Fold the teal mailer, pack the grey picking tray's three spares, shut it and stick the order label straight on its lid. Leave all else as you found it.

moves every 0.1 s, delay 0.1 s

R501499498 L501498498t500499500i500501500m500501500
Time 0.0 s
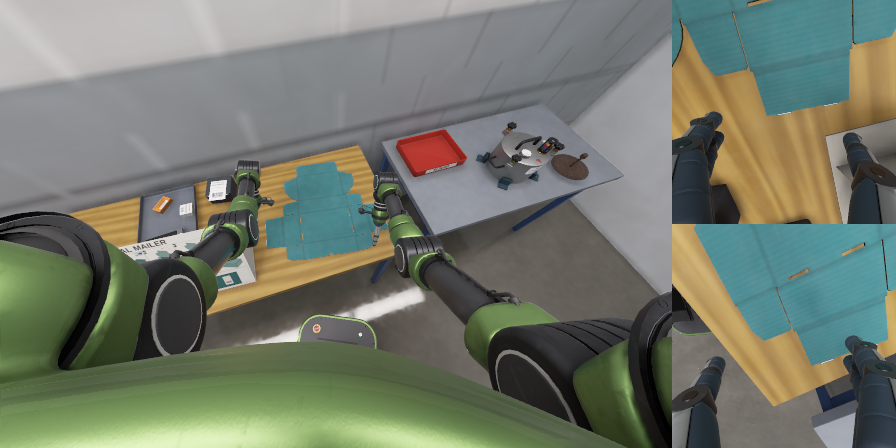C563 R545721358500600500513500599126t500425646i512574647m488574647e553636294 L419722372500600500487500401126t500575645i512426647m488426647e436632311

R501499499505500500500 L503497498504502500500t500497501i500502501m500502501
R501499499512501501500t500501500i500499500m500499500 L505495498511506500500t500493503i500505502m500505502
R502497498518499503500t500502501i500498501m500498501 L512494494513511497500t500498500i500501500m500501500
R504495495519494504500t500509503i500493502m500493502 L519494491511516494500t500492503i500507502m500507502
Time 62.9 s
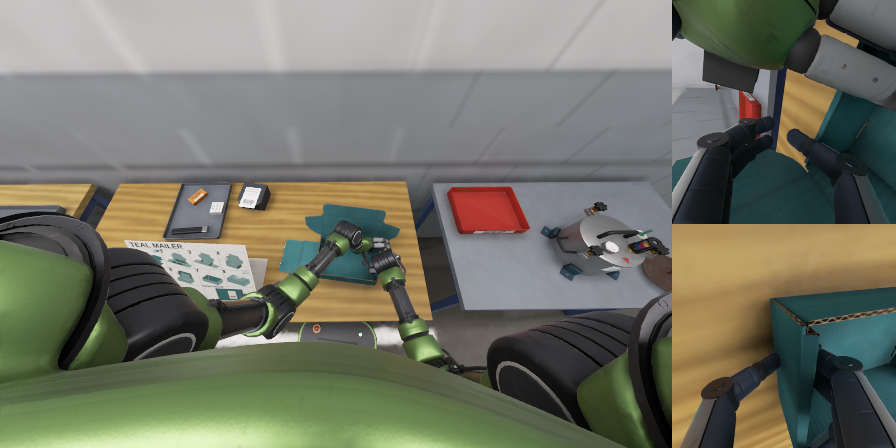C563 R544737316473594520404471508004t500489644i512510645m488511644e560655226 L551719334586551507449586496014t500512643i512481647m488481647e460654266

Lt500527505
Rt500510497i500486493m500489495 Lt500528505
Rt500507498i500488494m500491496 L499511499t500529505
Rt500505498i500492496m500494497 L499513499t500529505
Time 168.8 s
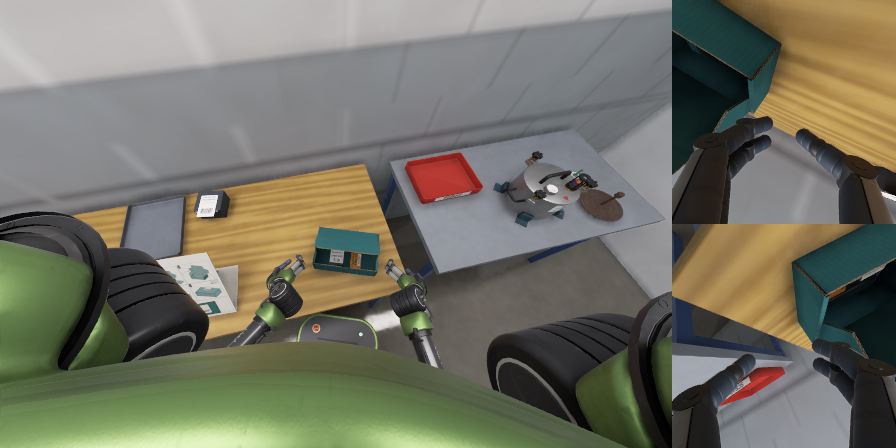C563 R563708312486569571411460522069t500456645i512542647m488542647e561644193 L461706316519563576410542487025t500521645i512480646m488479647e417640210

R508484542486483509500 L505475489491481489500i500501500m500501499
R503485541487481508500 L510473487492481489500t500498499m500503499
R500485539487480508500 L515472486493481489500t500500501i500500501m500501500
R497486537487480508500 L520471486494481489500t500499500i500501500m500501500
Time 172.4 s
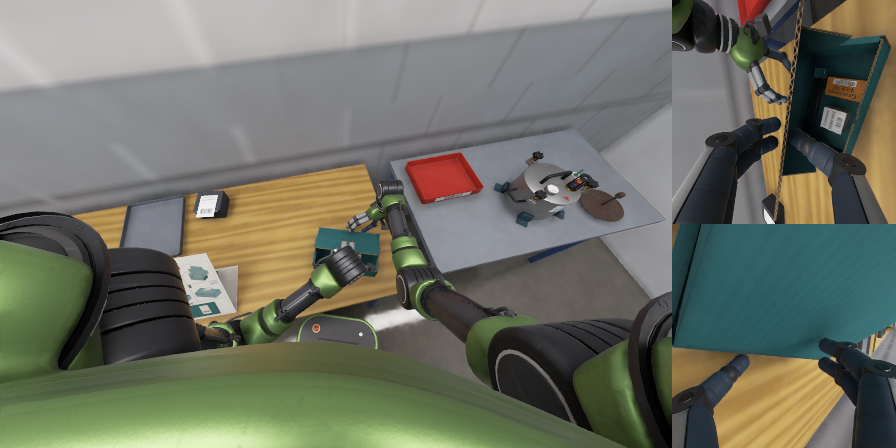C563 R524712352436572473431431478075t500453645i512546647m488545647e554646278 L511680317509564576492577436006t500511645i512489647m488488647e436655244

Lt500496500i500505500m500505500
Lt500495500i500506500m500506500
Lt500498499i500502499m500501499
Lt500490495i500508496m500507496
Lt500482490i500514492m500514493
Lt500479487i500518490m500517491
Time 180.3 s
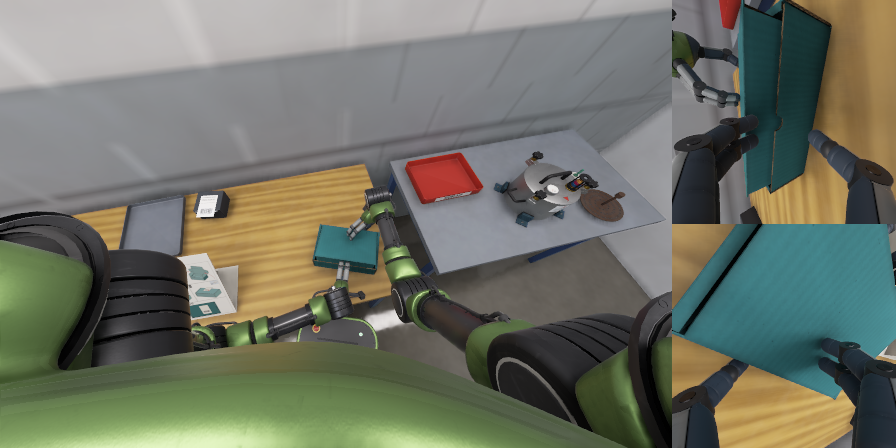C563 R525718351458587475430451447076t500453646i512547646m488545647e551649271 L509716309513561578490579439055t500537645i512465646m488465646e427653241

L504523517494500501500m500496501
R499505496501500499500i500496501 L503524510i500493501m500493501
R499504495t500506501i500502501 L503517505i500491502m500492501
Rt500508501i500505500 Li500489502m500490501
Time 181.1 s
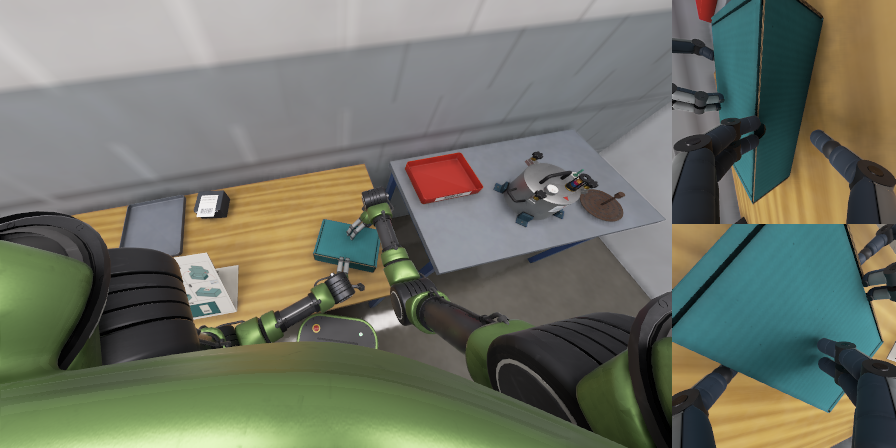C563 R525718352462590478429456445082t500446645i512545647m488545647e551650271 L509723313512566574489575435055t500538645i512466645m488465646e431654242

Rt500516501 Li500488503m500491502
R498500495t500517501 L503498504i500488503
R499482500t500518501 L503479500i500487503m500490501
R501460505t500509501i500499500m500499500 L502457496
R502440506498502501500i500496500m500496500 L503438495i500486502
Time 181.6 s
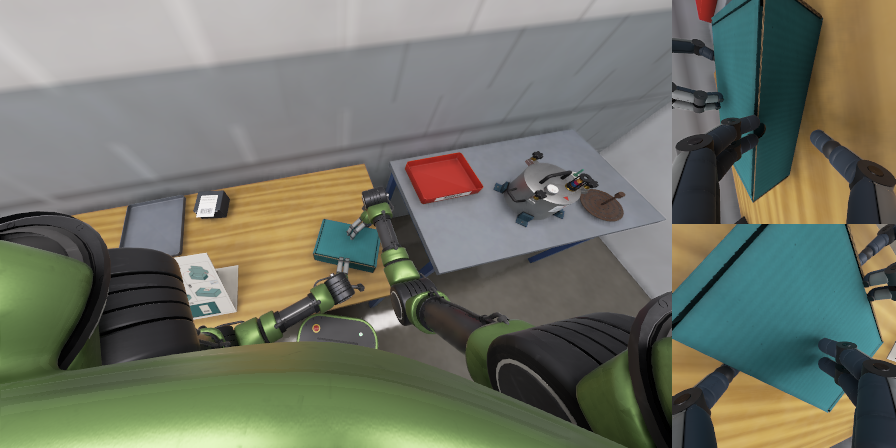C563 R525716352462590477429456445079t500449646i512545647m488545647e551649270 L509720312512567573489574434057t500538645i512467647m488460647e430653241

R506434501498503501500t500511499i500491499m500491499 L499432497t500499500i500492501m500502499
R521449495497509503500t500517497i500484498m500484498 L484443508499500501500i500502498m500503499
R537471490496515506500t500520496i500482497m500481497 L467459521498499502500t500498500i500507498m500507499
R549492486494520508500t500501500i500500501m500500501 L452478531497499502500i500508499m500505500
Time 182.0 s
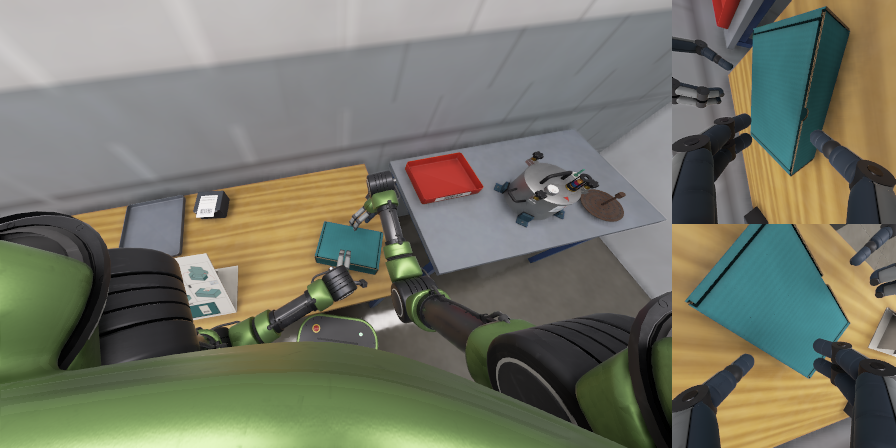C563 R529697352459588478427453450052t500465645i512534646m488534645e553649271 L507700313512568573489574433062t500537645i512459647m488459647e429653238

R553502483494522509500t500498502i500502502m500502502 L443491533496498501500t500497500m500505500
R552507480494523508500t500496502m500504502 L438498531496498501500i500505500m500505500
R550509477495523507500t500504501i500495500m500496500 L434501528497498501500t500496500i500505500m500505500
R549511473496523507500m500495500 L433501526498497501500m500505500
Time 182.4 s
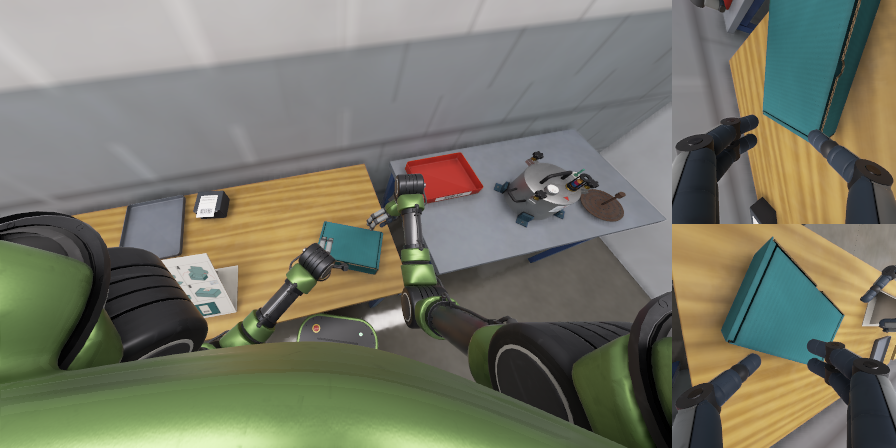C563 R546697347445582485422443473050t500466645i512533647m488533647e559652264 L488696324511571569489570429053t500535645i512465647m488465647e432652228

R549513470497523507500t500508500i500491500m500491500 L433500527499496501500t500496500m500502500
R551515466497523507500t500512500i500488500m500488500 L434498528500495501500t500489498i500509498m500508499
R550516466498521508500t500504499i500497499m500497499 L434496529500494502500t500499500i500502500m500501500
R536512474499515506500t500511497i500491498m500492498 L435494530501493503500t500494499i500506499m500506499
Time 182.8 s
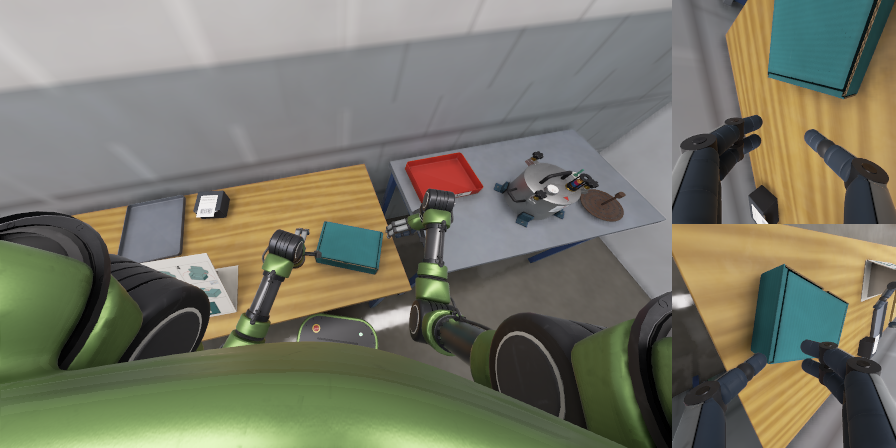C563 R562701338436577498423436496029t500477646i512523647m488523647e563654254 L466696334508573568491569428039t500527645i512472646m488470646e443652226

R519506485499508503500t500502500i500499500m500499500 L435493531501493503500t500501501i500501500m500502500
Rt500509498i500493499m500493499 L435496532501493503500t500498500i500502500
Rt500499501i500499501m500499501 L434500533500494503500t500501501m500502501
R499500499t500503499i500497499m500497499 L435504533500495502500t500498500i500501500m500501500
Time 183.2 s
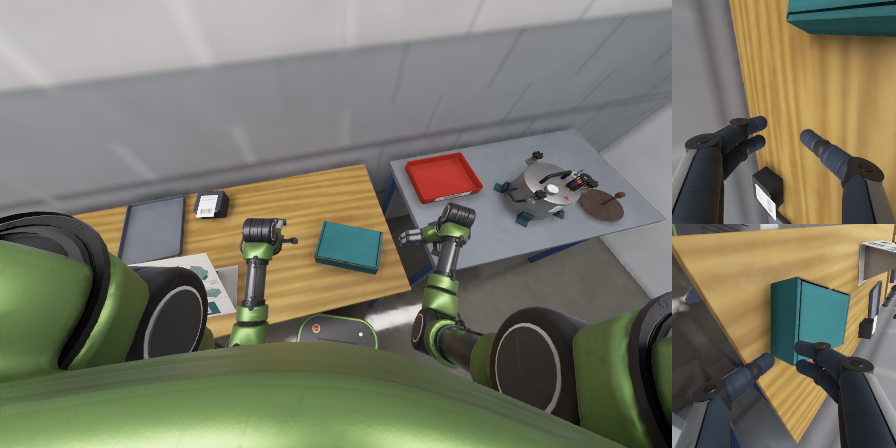C563 R569704333433574504426433504018t500483644i512518646m488518646e563655251 L444694345501572569495569428036t500526645i512474646m488473646e449654235

Rt500510497i500492498m500492498 L436507533500496502500t500494498i500504499m500504499
Rt500501500i500499500m500499500 L436510532500496501500t500499500i500501500m500501500
Rt500504499i500496499m500496499 L436512531t500496499i500504499m500504499
Rt500492503i500505502m500504502 L435513528500497500500t500501501i500500501m500500501
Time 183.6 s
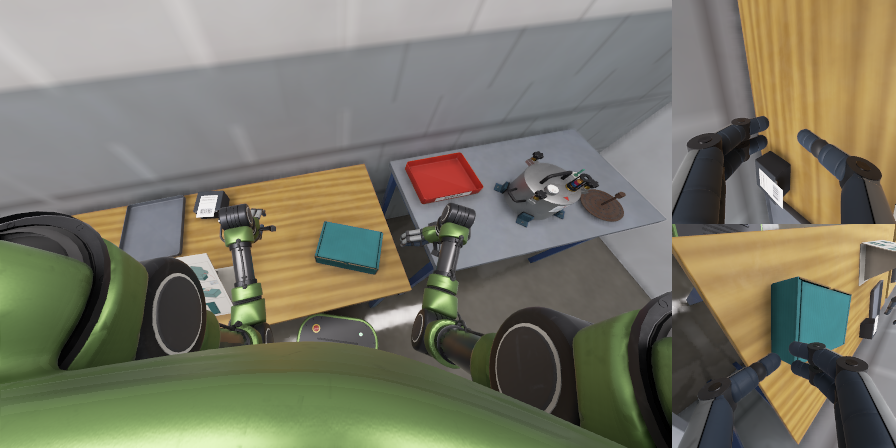C563 R569704332433574503426433504009t500487643i512514645m488514645e563655251 L423697356498573569497569427031t500523644i512476646m488475646e448656250

L434514526t500496500i500503500m500503500
L433513524501498499500t500500501i500499501m500500501
L432512521501498499500t500495499i500504499m500504499
L431509515501498499500t500500501i500501500m500501500
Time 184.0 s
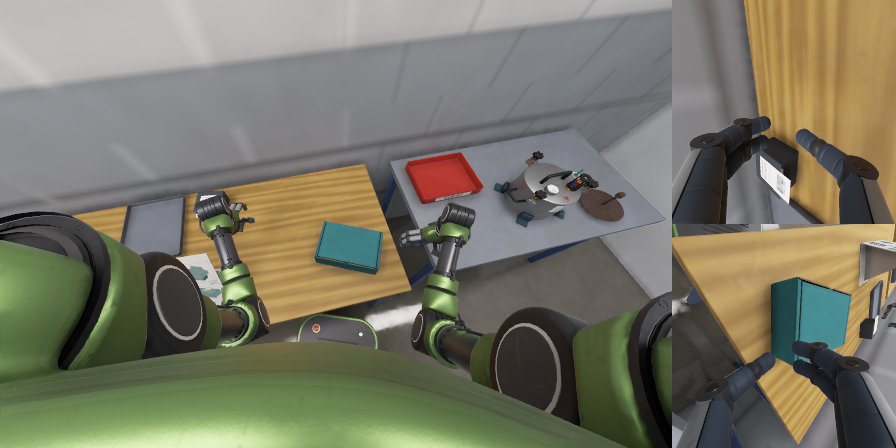C563 R569704332433574503426433504019t500481645i512518647m488517647e563655251 L401702365497572569499569428028t500522645i512477646m488477646e441655264

L430506508501498499500t500501500i500499500m500499500
L429504503t500499500i500501500m500502500
L428503501501498499500t500501501i500501501m500502501
L428503501t500497500i500502500m500502500
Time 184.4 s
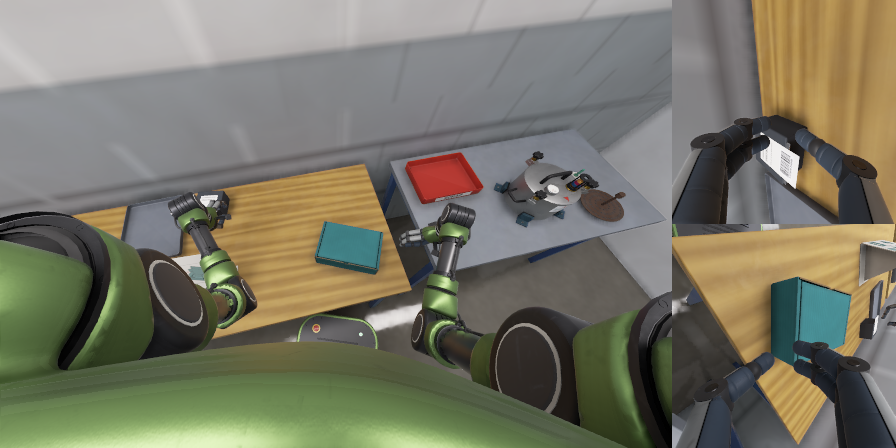C563 R569704332433574503426433504020t500481646i512518647m488517647e563655250 L378704368497572570501570428025t500521645i512478646m488478646e429651274

L432502501501498499500t500501500
L452501500t500501500i500501500
L474499499
hold
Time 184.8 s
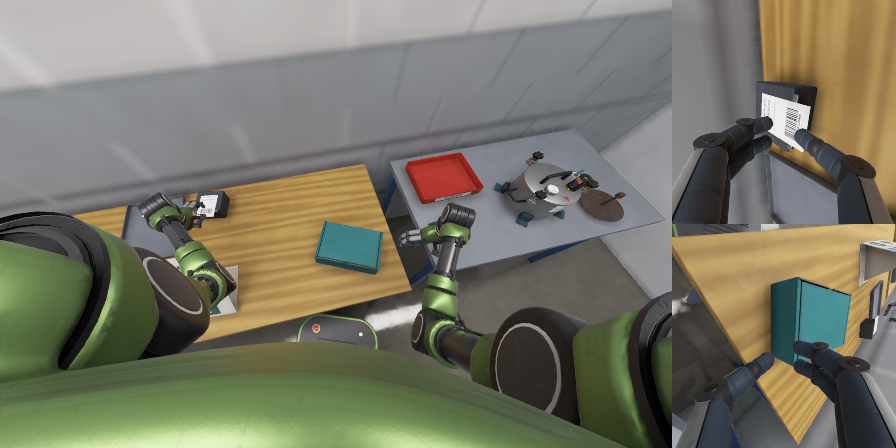C563 R569704332433574503426433504020t500481646i512518647m488517647e563655250 L358706369497571570504570429024t500521645i512480646m488480646e419646281

hold
hold
hold
hold
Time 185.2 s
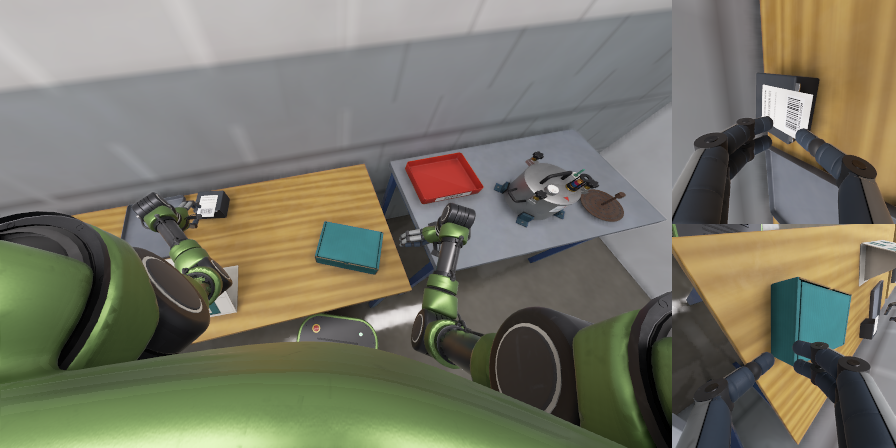C563 R569704332433574503426433504020t500481646i512518647m488517647e563655250 L356705369497571570504570429024t500521645i512480646m488480646e418645281

L501500499
hold
hold
hold
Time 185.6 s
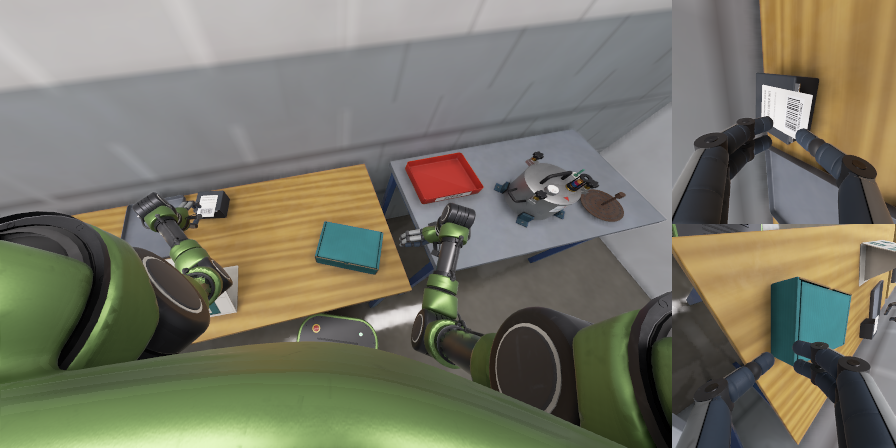C563 R569704332433574503426433504020t500481646i512518647m488517647e563655250 L356706369497571570504570429024t500521645i512480646m488480646e418646281

L502516501
L503533503500499500500
L503540503
L502534503
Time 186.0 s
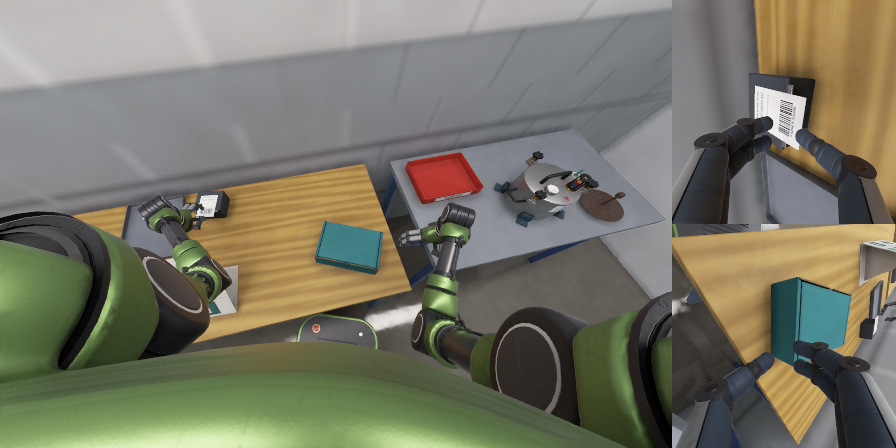C563 R569704332433574503426433504020t500481646i512518647m488517647e563655251 L357714370496571570504570429024t500521645i512480646m488480646e417645283

L501520505
L501509508
L500502510500499500500
L500499511
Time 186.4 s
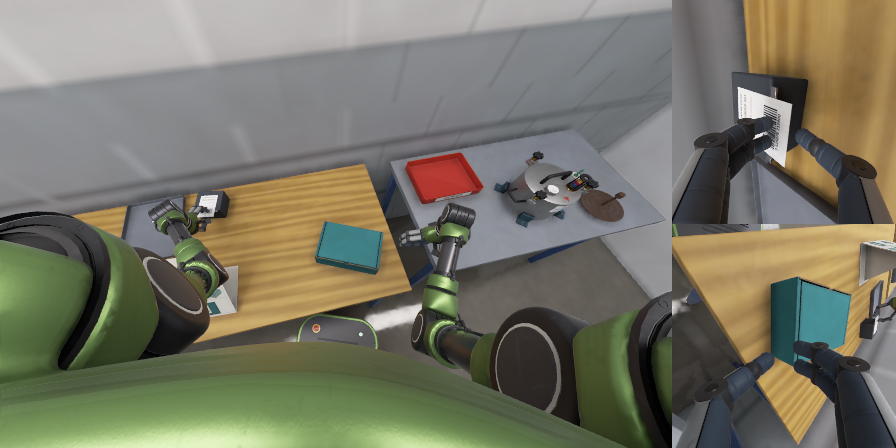C563 R569704332433574503426433504020t500481646i512518647m488517647e563655250 L357719373496571570505570429024t500521645i512480646m488480646e415643285

L500498512
L500499511t500498500i500502500m500502500
L500498507t500497499
L500497503t500497500i500503500
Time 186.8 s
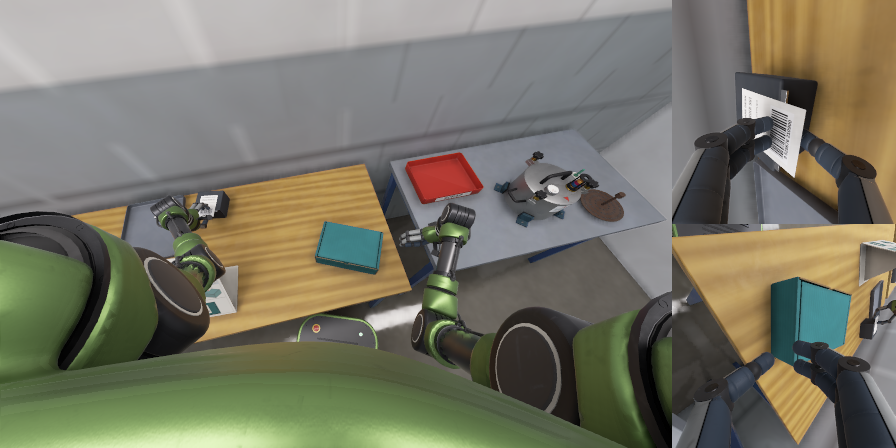C563 R569704332433574503426433504020t500481646i512518647m488517647e563655250 L357719377496571570505570429022t500520645i512481646m488481646e414640289

L501496499t500499500i500501500m500500501
L501495498t500496499i500503499m500503499
L501495497t500496500i500505500m500504500
L501496497i500504500m500505500
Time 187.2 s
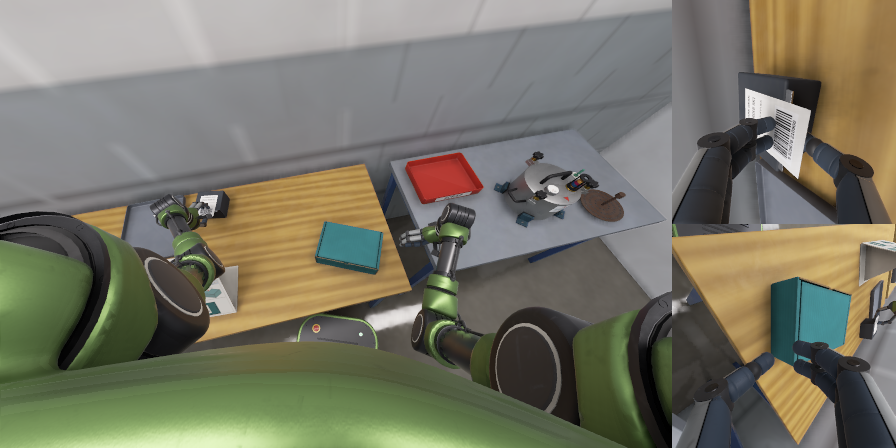C563 R569704332433574503426433504020t500481646i512518647m488517647e563655250 L357718377496571570505570429016t500516645i512484646m488483646e414641288

L501496497t500497501i500504501
L501496497t500496500i500504500m500504500
L501496497t500496500i500505500m500505500
L501496498t500495500i500505500m500505500
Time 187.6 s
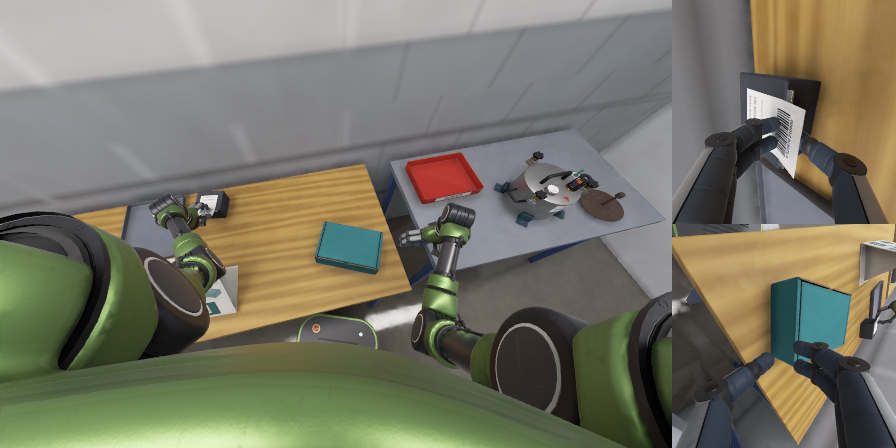C563 R569704332433574503426433504020t500481646i512518647m488517647e563655250 L357717376496571570505570429007t500512645i512489647m488488646e414641288

Lt500496500i500505500m500505500
L500497499t500495500i500505500m500505500
Lt500499500m500505500
Lt500498499i500502499m500501499
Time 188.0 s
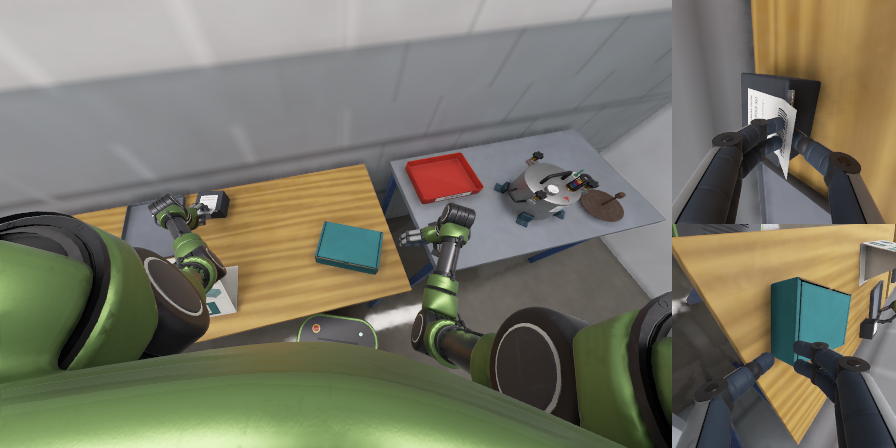C563 R569704332433574503426433504020t500481646i512518647m488517647e563655250 L357717376496571570505570429000t500509646i512492647m488492647e415642287

Lt500494496i500505497m500504497
Lt500489495i500508496m500506496
Lm500507497
hold
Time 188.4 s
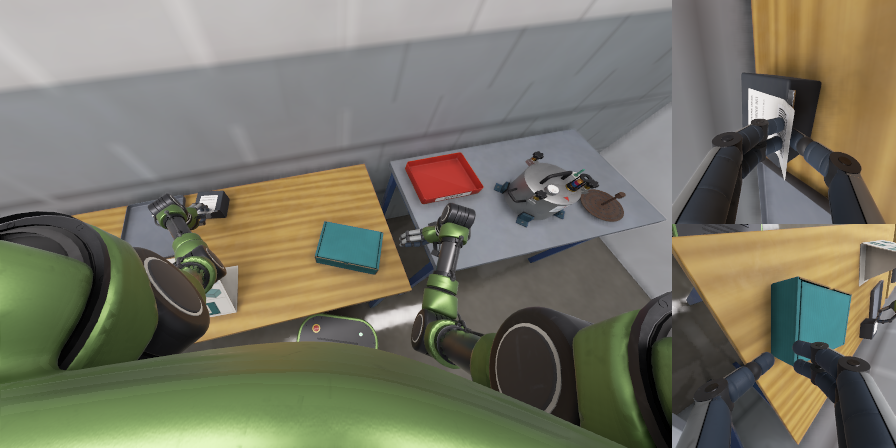C563 R569704332433574503426433504020t500481646i512518647m488517647e563655250 L357717376496571570505570429000t500508645i512493647m488493646e414641287

hold
Lt500492496
L500495499
L500476503m500507497
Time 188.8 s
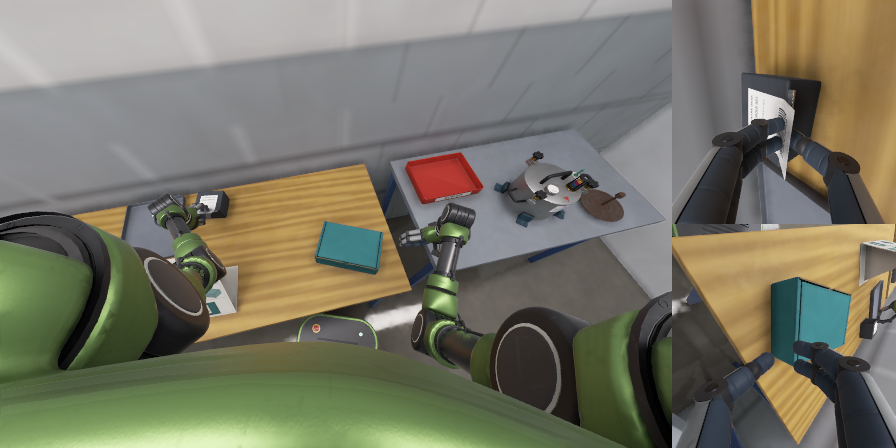C563 R569704332433574503426433504020t500481646i512518647m488517647e563655250 L357717376496571570505570429000t500507645i512493647m488493646e414641287

L503456508501500501500i500509496
L519449511t500490495i500506497
L539462508502501501500t500491496i500507497
L558479504503501500500
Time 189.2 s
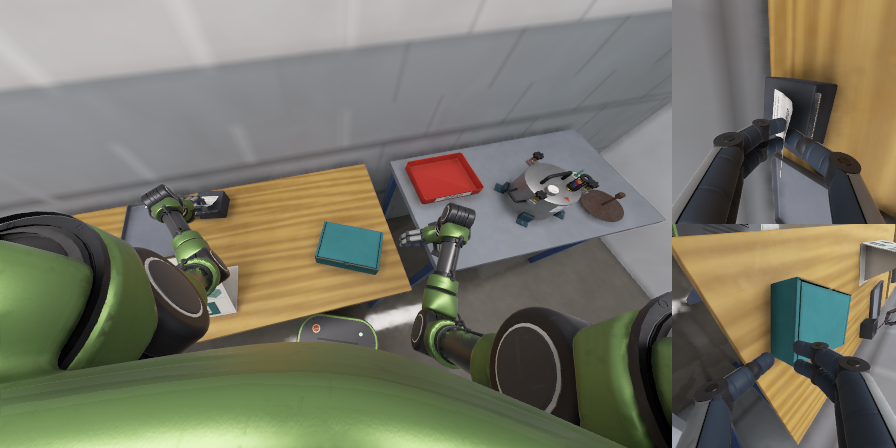C563 R569704332433574503426433504020t500481646i512518647m488517647e563655250 L362704379495571571504571430000t500507644i512495646m488494645e419644286

L567490499504501500500
L571496494504501500500
L572497489504501500500
L571495484505501499500
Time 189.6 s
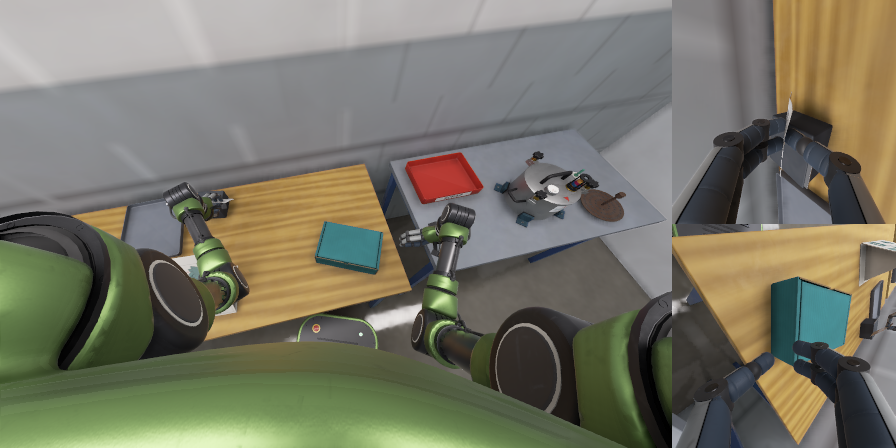C563 R569704332433574503426433504020t500481646i512518647m488517647e563655250 L384701378495568573503574432000t500507644i512495646m488494645e432651276

L570494480505501499500
L569493477504501499500
L569492477504502500500
L569491476504502500500
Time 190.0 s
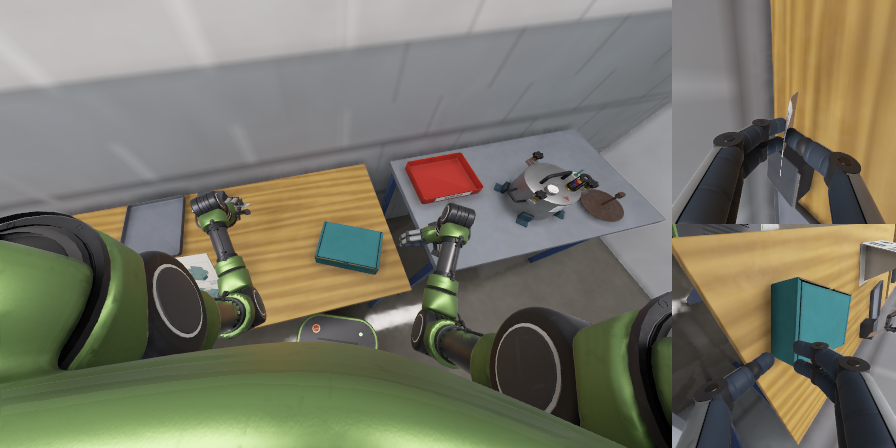C563 R569704332433574503426433504020t500481646i512518647m488517647e563655251 L407699371496564576503577436000t500507644i512495646m488494645e443655261

L568491476504502500500
L567491475503502500500
L567491475503502501500
L567491474504503501500
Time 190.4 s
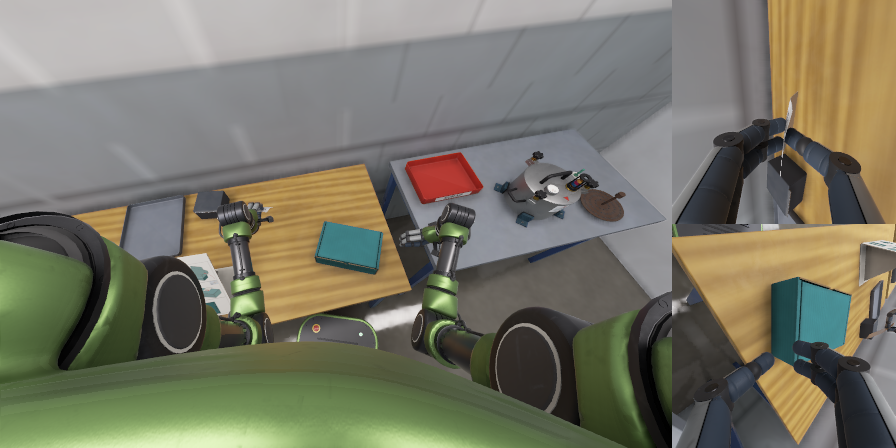C563 R569704332433574503426433504020t500481646i512518647m488517647e563655251 L430696364497562579501579439000t500507644i512495646m488494645e449656246

L567492473505503501500
L566493473505503502500
L566494473506504502500
L566495472507505502500
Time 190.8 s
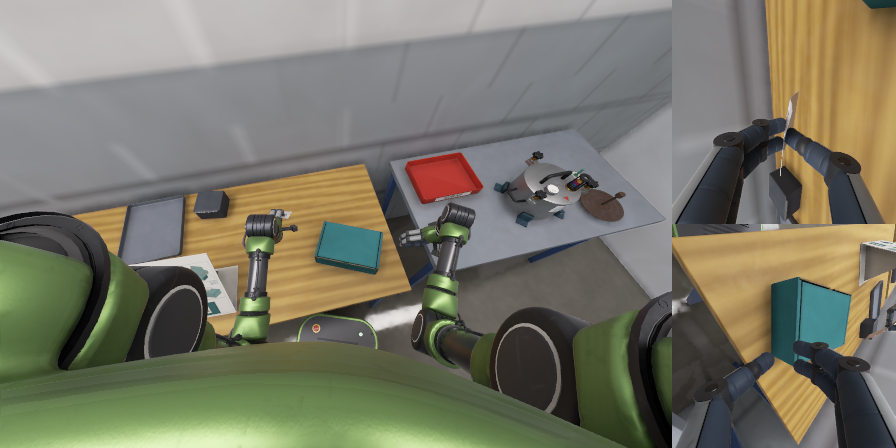C563 R569704333433574503426433504020t500481646i512518647m488517647e563655251 L452694355498557582498582443000t500507644i512495646m488494645e446654234

L566496471508505501500
L565498469509506501500
L565499468511507500500
L565502468513507499500
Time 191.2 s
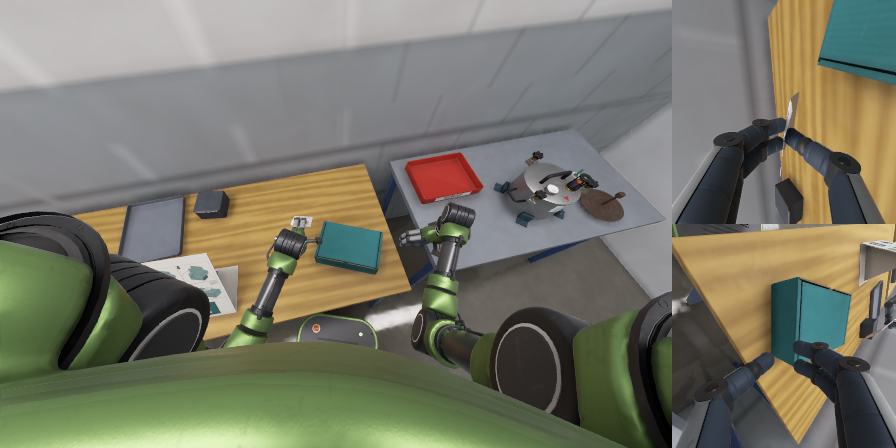C563 R569704333433574503426433504020t500481646i512518647m488517647e563655251 L474693346501548587493587452000t500507644i512495646m488494645e436652228

L565505469515508497500
L565511473516509496500
L565518477517510495500t500492497m500507497
L565522479516511494500
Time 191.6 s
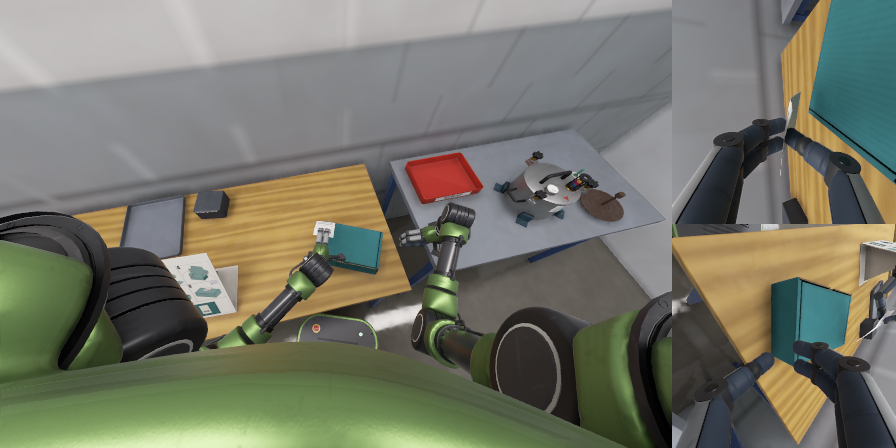C563 R569704333433574503426433504020t500481646i512518647m488517647e563655251 L496695337511532594492595469000t500507644i512495646m488494645e427652233

L561523480515511493500
L544516484510509494500
L523509490
hold
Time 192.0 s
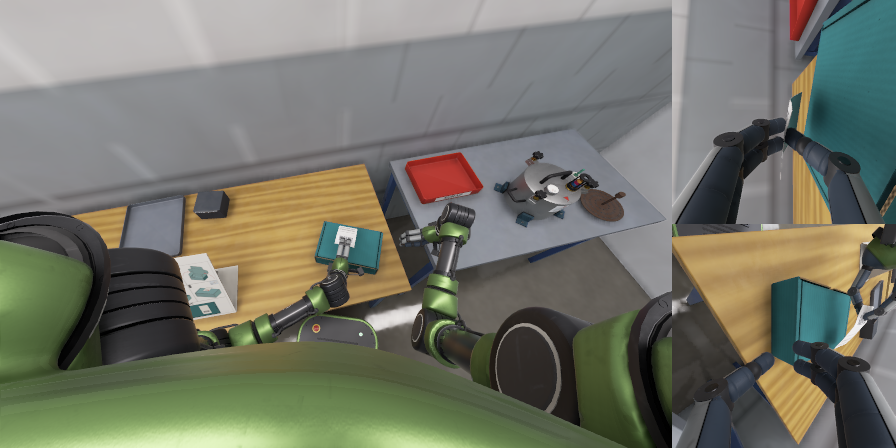C563 R569704333433574503426433504020t500481646i512518647m488517647e563655251 L512701331522518596496598483000t500507645i512495646m488494645e428653240

hold
L500500499
hold
R490499504 L501502499499500501500
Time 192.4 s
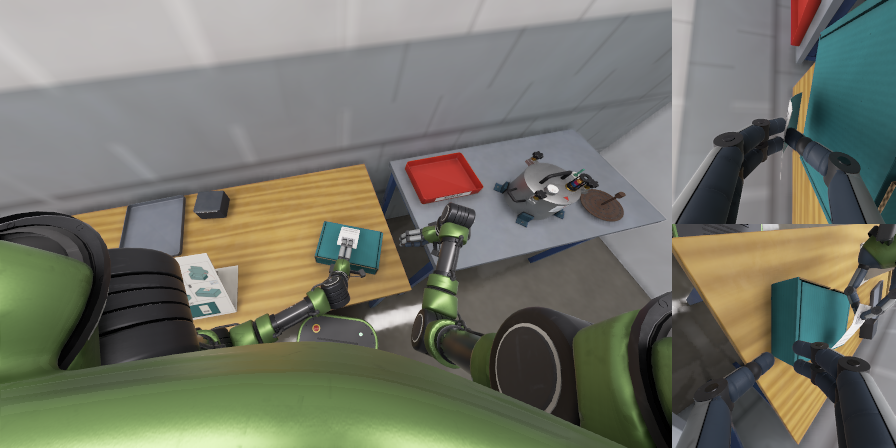C563 R569704333433574503426433504020t500481646i512518647m488517647e563655251 L513701331523518596496598483000t500507645i512495646m488494645e428653240

R472498512 L501507497496500501500
R454497519 L502511495494499502500
R444496523 L502513494492499502500
R441496524 L502514494489499502500
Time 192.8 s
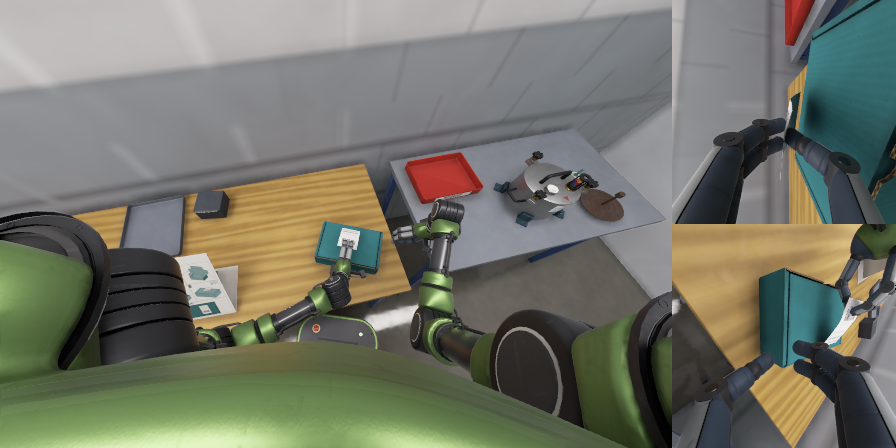C563 R557703338433574503426433504020t500481646i512518647m488517647e561654253 L513704330522523595495597477000t500507645i512495646m488494645e429653241

R441497524 L502513495485499503500
R440498523 L501511496482500504500
R440500522 L501509497480500504500
R440502521 L500508498480500504500
